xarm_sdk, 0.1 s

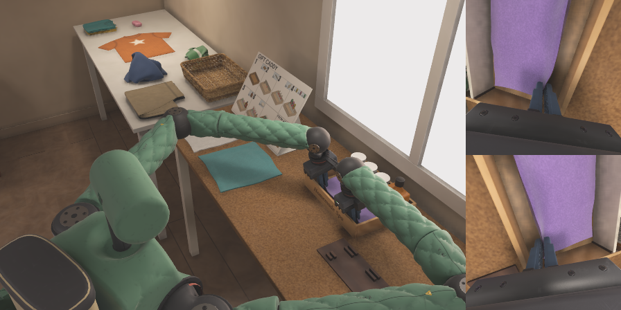R 748 -258 30, 19 -9 -98, 88 -43 21, 6. L 830 -91 30, 19 -9 -98, -88 43 -21, 6. Base. Camera -282 -662 1057, 60 54 -59, 65 -76 -4
right.set_servo_cartesian([747.6, -258.5, 30.4, 167.8, 0.1, 64.0])
right.set_gripper_position(44)
left.set_servo_cartesian([830.3, -90.8, 30.0, -167.9, -0.1, -116.2])
left.set_gripper_position(45)
base.move(0.0, 0.0, 0.0)

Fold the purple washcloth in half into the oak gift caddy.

right.set_servo_cartesian([747.9, -258.2, 30.6, 167.9, 0.1, 64.0])
right.set_gripper_position(122)
left.set_servo_cartesian([829.7, -90.2, 29.4, -168.0, 0.0, -115.8])
left.set_gripper_position(122)
